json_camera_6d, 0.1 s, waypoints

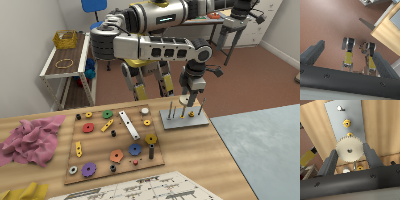R 153 -8 626, -2 71 71, 17 70 -70, 58. L 363 -259 719, -2 71 71, -84 37 -40, 110. Base. Camera 571, 2 -71 -71
{"right": {"position": [0.153, -0.008, 0.626], "rotation": [0.985, -0.105, 0.136, 0.170, 0.699, -0.695], "gripper": 0.058}, "left": {"position": [0.363, -0.259, 0.719], "rotation": [0.545, 0.601, -0.585, -0.838, 0.371, -0.401], "gripper": 0.110}, "base": [0.000, 0.000, 0.000]}

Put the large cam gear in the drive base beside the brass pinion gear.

{"right": {"position": [0.153, 0.002, 0.636], "rotation": [0.984, -0.111, 0.139, 0.177, 0.696, -0.695], "gripper": 0.048}, "left": {"position": [0.363, -0.259, 0.719], "rotation": [0.545, 0.601, -0.585, -0.838, 0.371, -0.401], "gripper": 0.110}, "base": [0.000, 0.000, 0.000]}
